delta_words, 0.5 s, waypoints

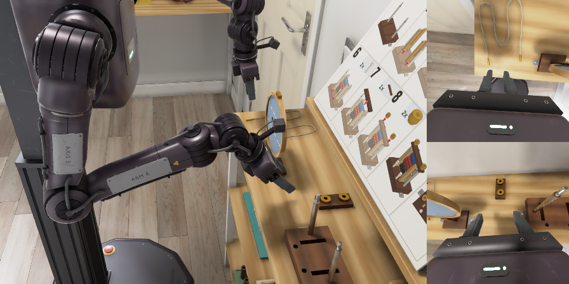R 178 701 791, 65 74 16, 22 2 -98, 68. L 122 683 1155, 17 99 2, 13 0 -99, 24. Base. Camera 809, 1 60 80, 100 -1 0

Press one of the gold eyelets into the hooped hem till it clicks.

R right 115 down 44 away 17 tipnear 3 cw 15 tipleft 21 close 29 L right 0 tipaway 0 B500500500
